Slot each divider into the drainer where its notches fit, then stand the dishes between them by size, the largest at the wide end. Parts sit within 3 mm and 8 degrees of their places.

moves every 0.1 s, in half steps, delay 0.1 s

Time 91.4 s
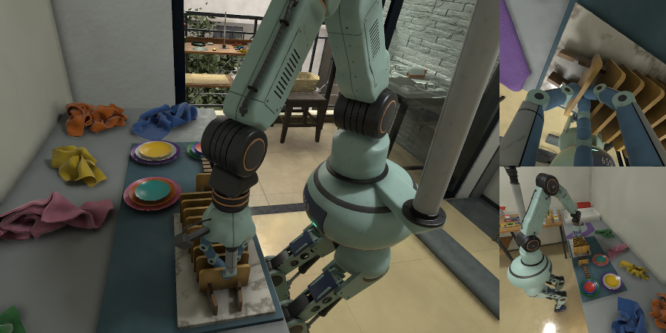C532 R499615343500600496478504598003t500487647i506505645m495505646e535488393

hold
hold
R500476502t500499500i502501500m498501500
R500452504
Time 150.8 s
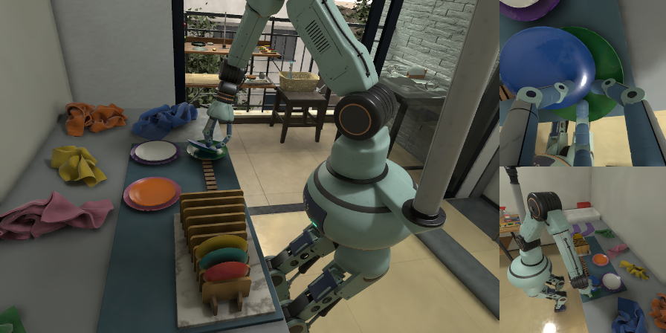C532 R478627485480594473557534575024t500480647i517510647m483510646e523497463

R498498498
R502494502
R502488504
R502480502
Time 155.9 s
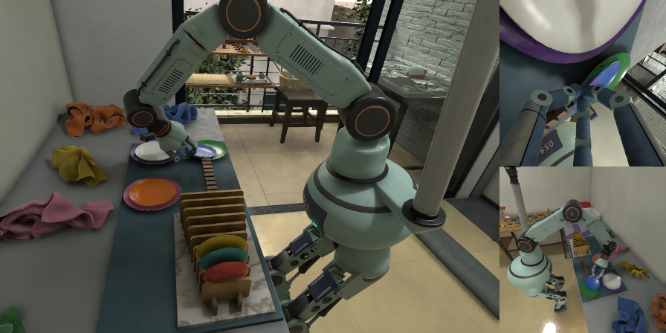C532 R462625462540576551546435561000t500490647i505504646m494504646e498515428

R502460498498498502500
R505436490492494503500
R509414481484490503500
R512402471476488504500
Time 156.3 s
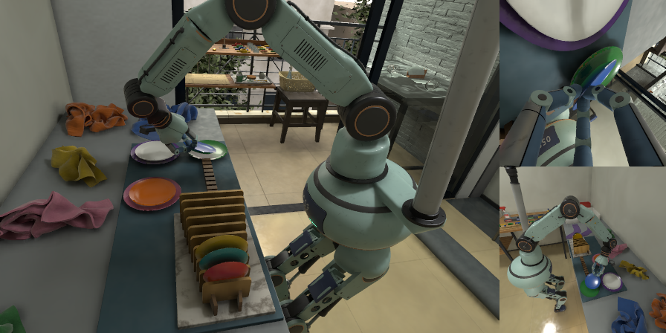C532 R462617461538578550546438564000t500491646i505504646m494504646e503508428

R512398467471486506500
R513398465469484506500
R515400463469484506500
R517410453469484506500
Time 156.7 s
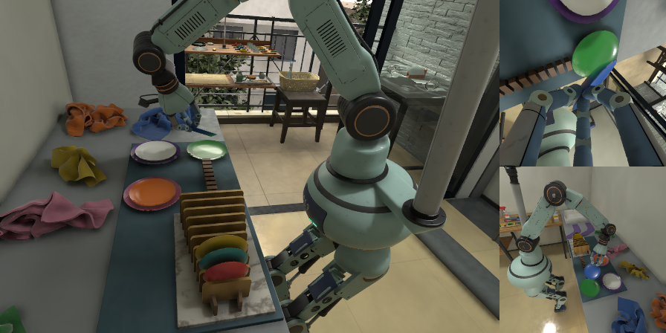C532 R465595454529589536540455580000t500491646i505504646m494504646e519491427

R520424443467482506500
R523442430467482506500
R526460420467484506500
R529478410467484506500
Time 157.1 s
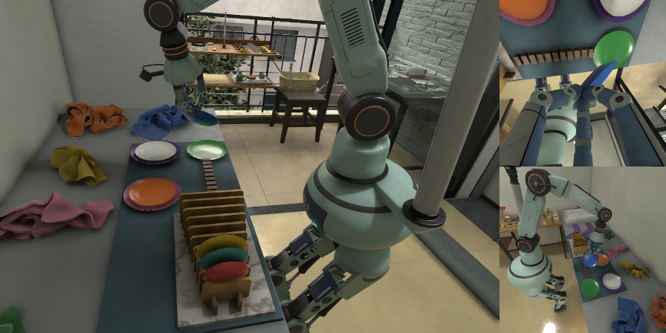C532 R468579443521596520531474592000t500491646i505504646m494504646e536481426

R533492400467482506500
R534500398467484506500
R534500396467484506500
R531502400469484506500
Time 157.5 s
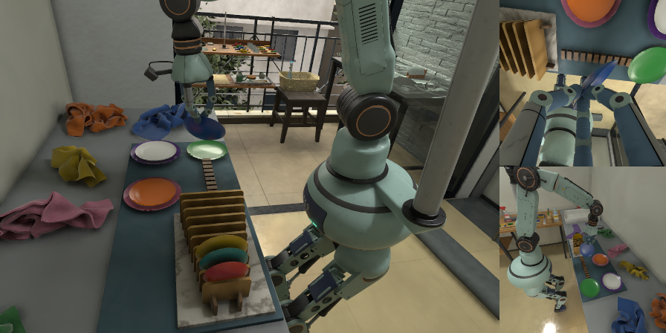C532 R475575422515599499519498598000t500491646i505504646m494504646e546476424

R534502398467484506500
R534502398467484506500
R532504396467482508500
R532508398467482508500
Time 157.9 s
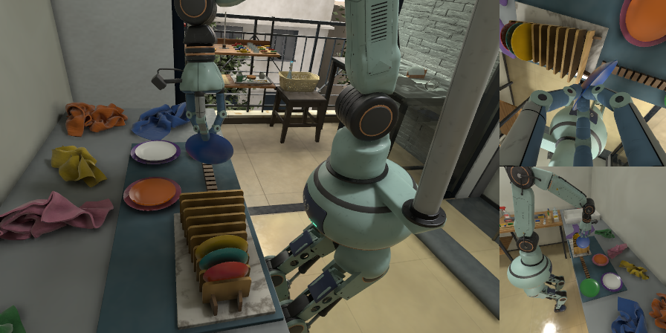C532 R482575400512597478506521598000t500491646i505504646m494504646e553474423

R532512398467484506500
R532516398467484506500
R531520402467484506500
R526520418474486504500
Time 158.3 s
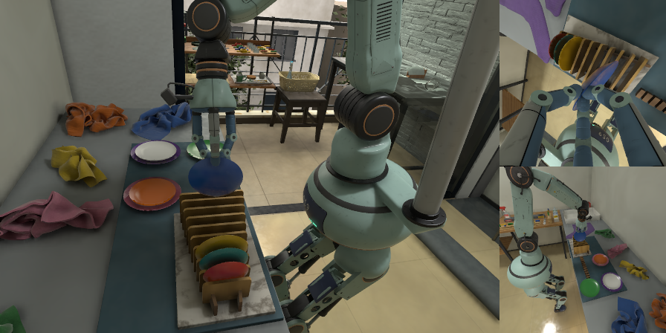C532 R490576377511590458492543590000t500491646i505504646m494504646e554474422

R521518437480490503500
R511510465488494501500
hold
R500502500498500500500
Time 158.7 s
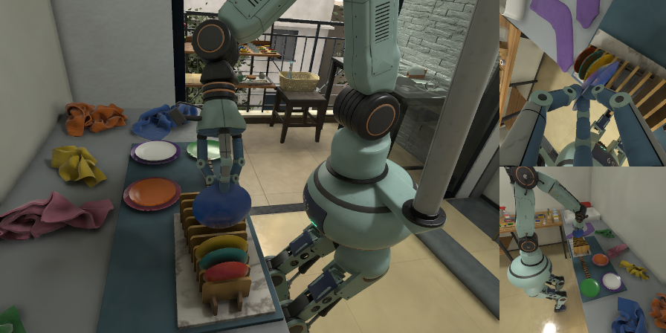C532 R495580360513582444482557580000t500491646i505504646m494504646e551475420

hold
R500500500
R500502500
R500522498500496502500
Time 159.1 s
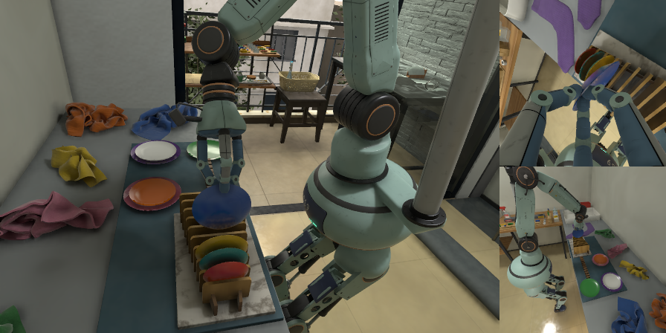C532 R495580360513581443482558579000t500491646i505504646m494504646e551475420

R500542498500494502500
R500554498500496502500
R500558498502498502500
R502550496506500502500
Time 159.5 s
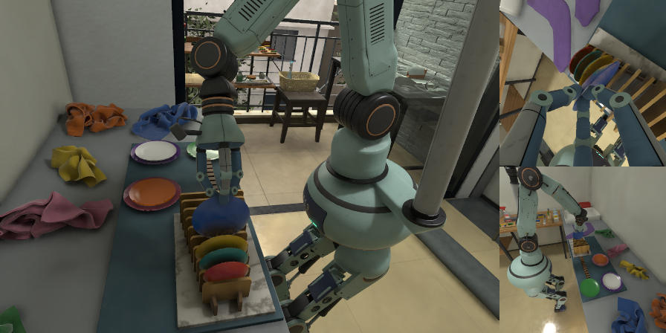C532 R495586359514581443479558579000t500491646i505504646m494504646e545477418

R503540492508500503500
R503532492508500503500
R500524496506500500500
R500512498
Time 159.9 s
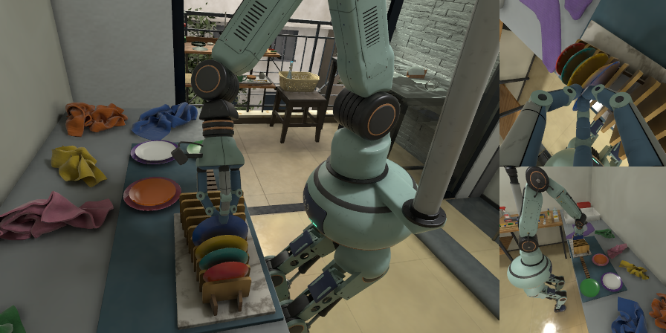C532 R495598358513584448478554581000t500491646i505504646m494504646e540479415

R500504500
hold
hold
R500500498t500517490i481488485
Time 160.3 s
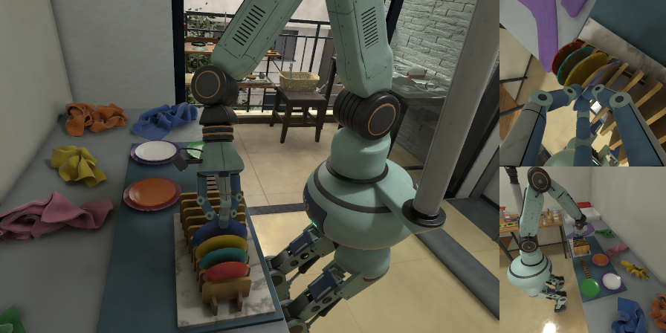C532 R496600358513585449478553582000t500491646i505504646m494504646e539480414

Rt500511493i488491490m513491490
Rt500499498i501499497m499499497
Rt500490500i511505501m490505500
Rt500490500i512505501m489505501
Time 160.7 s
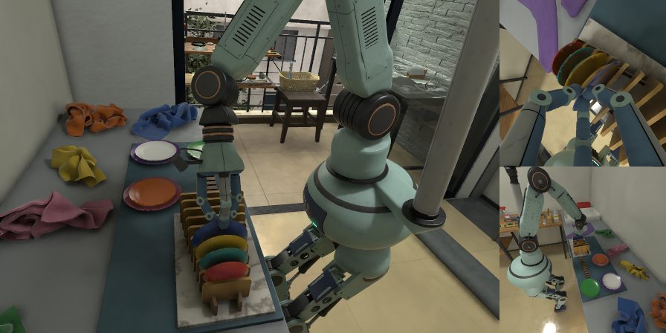C532 R496600358513585449478553582001t500490646i506505645m494505646e539480414

R500498500t500491501i511505502m490505502
R498492504t500497501i505503501m495502501
R497484510m498501500
R497472516t500501500
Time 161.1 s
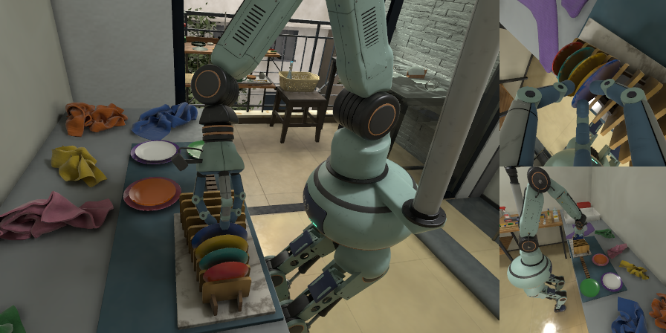C532 R496599358513585449478553582023t500479646i517509646m484509647e539480415

R497466518
R497478512
R500492504
R500500500
